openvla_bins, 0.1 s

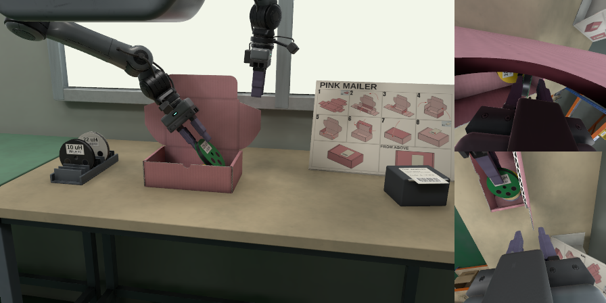R 87 -172 1214, -9 95 30, 20 -28 94, 34. L -74 -28 1213, 63 77 10, 75 -57 -33, 31. Base. Camera 1285, 0 -96 -28

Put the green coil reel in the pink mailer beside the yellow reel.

128 128 128 128 128 128 93 124 134 131 128 128 128 173 128 128 128
